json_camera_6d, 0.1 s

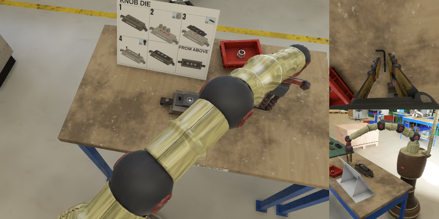R 408 -28 1042, 2 47 88, -30 84 -45, 20. Base. Camera 968, -2 -47 -88
{"arm": {"position": [0.408, -0.028, 1.042], "rotation": [0.953, 0.260, -0.159, -0.304, 0.841, -0.448], "gripper": 0.020}, "base": [0.000, 0.000, 0.000]}

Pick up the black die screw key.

{"arm": {"position": [0.408, -0.016, 1.060], "rotation": [0.950, 0.265, -0.165, -0.312, 0.841, -0.441], "gripper": 0.020}, "base": [0.000, 0.000, 0.000]}
